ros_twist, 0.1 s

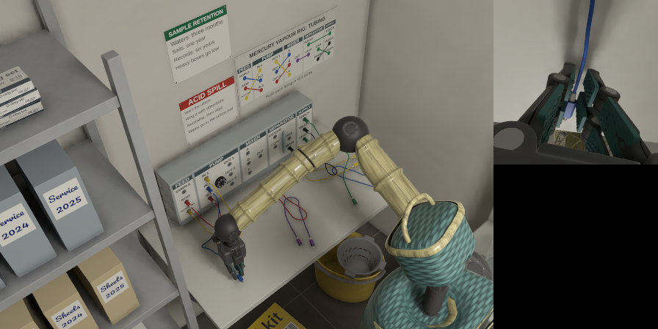R 652 141 54, -2 0 -100, -19 -98 0, 13. Base. Camera -166 687 1539, 56 -44 -71, -67 -74 -7

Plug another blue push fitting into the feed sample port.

twist: {linear: {x: 0.059, y: -0.029, z: 0.090}, angular: {x: -0.01, y: -0.02, z: -0.74}}
gripper: {position: 0.000}
cmd_vel: {linear: {x: 0.000, y: 0.000}, angular: {z: 0.00}}
